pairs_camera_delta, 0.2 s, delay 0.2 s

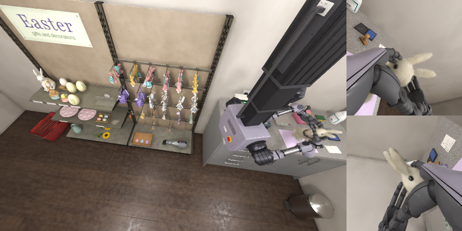R 1215 127 1137, 18 -95 25, 94 24 24, 96, tips 14 -3 125, 30 143 97, 5 155 100, -20 147 95, -44 122 86. L 1216 100 1151, 3 90 -44, -95 -10 -28, 96, tips 15 12 123, 28 -120 114, 5 -128 121, -15 -96 118, -42 -114 94. Base. Camera 1194, 5 -60 -80

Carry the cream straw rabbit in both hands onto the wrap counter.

R: position x=+4 y=+10 z=+23 rotation rx=+5.0 ry=-0.4 rz=-0.3 thumb thumb_x=+0 thumb_y=+0 thumb_z=+0 index index_x=+1 index_y=+0 index_z=+1 middle middle_x=+0 middle_y=-2 middle_z=+2 ring ring_x=+0 ring_y=-3 ring_z=+4 little little_x=-1 little_y=+0 little_z=+0 | L: position x=+4 y=+16 z=+20 rotation rx=+3.9 ry=+0.0 rz=+1.3 thumb thumb_x=+0 thumb_y=+0 thumb_z=+0 index index_x=+0 index_y=+1 index_z=+1 middle middle_x=+0 middle_y=+5 middle_z=+3 ring ring_x=+1 ring_y=+9 ring_z=+6 little little_x=+0 little_y=+0 little_z=-1 | base forward=+0 left=+0 turn_left=+0.0
